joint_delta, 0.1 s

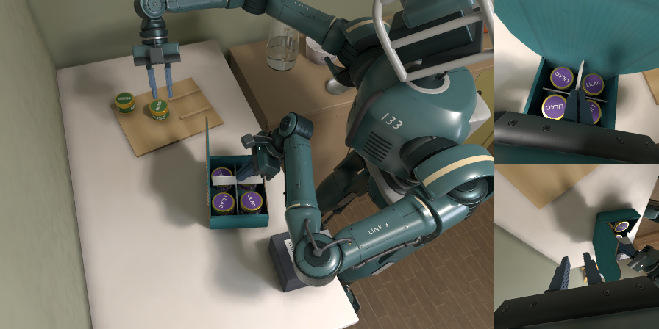R joints 104 47 -95 65 129 -85 -67, 566 -250 232, 5 58 -81, -100 7 0, 26. L joints 79 12 -85 118 -134 99 88, 411 -42 106, 56 -10 -82, -19 -98 -1, 2. Torso joints 383. Base. Camera 589 530 961, -19 -56 -80, -96 27 4

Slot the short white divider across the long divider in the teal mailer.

L496499494496493495500498
